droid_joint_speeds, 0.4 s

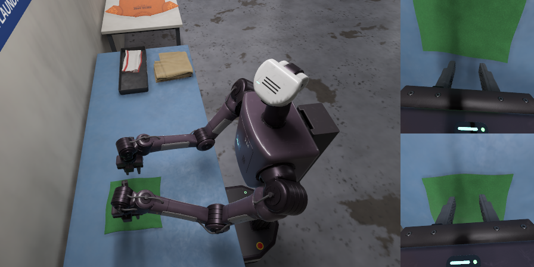R joints 33 -7 -9 77 -6 -107 -72, 605 -108 123, 8 0 -100, -100 0 -8, 43. L joints 33 -6 -13 78 3 -106 102, 605 108 123, 9 0 -100, -100 -1 -9, 43. Torso joints 757. Base. Camera 357 445 1105, -8 -60 -80, -99 14 0

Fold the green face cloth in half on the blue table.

[0.02, 0.00, 0.01, -0.09, 0.00, 0.04, 0.00, 0.61, 0.03, -0.01, 0.01, -0.10, 0.00, 0.05, -0.01, 0.61, 0.000, 0.000, -0.001, 0.000]
